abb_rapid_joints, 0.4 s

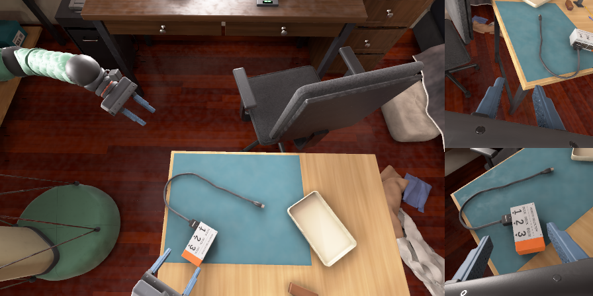R joints -38 36 69 128 -99 77 -19, 383 -726 886, 76 9 -65, 11 -99 0, 80. L joints 60 6 -66 104 -121 59 3, 649 -362 900, 12 -81 -58, -99 -15 0, 42. Torso joints 547. Camera 495 -778 1536, 30 22 -93, 58 -81 0
T_ROB_R: MoveAbsJ [-38.3,36.1,69.1,128.0,-98.9,76.7,-19.1], vmax, fine, tool0;
T_ROB_R: g_MoveTo 80.0;
T_ROB_L: MoveAbsJ [59.6,6.3,-66.1,103.7,-120.9,59.3,3.5], vmax, fine, tool0;
T_ROB_L: g_MoveTo 42.4;
Set_torso [547.5];

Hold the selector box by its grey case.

T_ROB_R: MoveAbsJ [-38.6,36.6,66.4,126.6,-101.2,74.8,-19.5], vmax, fine, tool0;
T_ROB_L: MoveAbsJ [57.4,-0.9,-69.8,102.4,-129.0,58.4,8.7], vmax, fine, tool0;
